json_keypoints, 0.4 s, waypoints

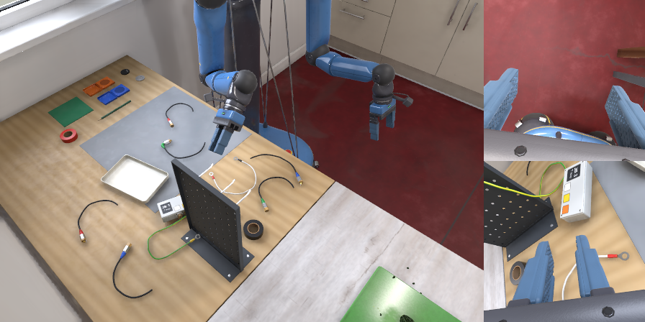R 374 -397 894, 39 -73 -57, -87 -9 -48, 26. L 502 237 730, 31 1 -95, 18 -98 5, 94. Base. Camera 1057 -706 1700, -56 33 -76, 53 85 -3
{"right": {"points": [327.5, -309.5, 962.3, 394.0, -394.8, 905.4, 353.6, -398.8, 883.0]}, "left": {"points": [464.3, 235.9, 843.5, 512.0, 180.8, 732.4, 491.9, 292.9, 726.7]}, "base": [0.0, 0.0, 0.000]}

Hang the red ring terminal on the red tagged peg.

{"right": {"points": [316.0, -341.6, 961.9, 379.2, -404.8, 878.6, 344.8, -387.9, 852.5]}, "left": {"points": [464.5, 235.9, 843.4, 512.1, 180.8, 732.3, 492.1, 292.8, 726.6]}, "base": [-0.1, 0.2, 0.000]}
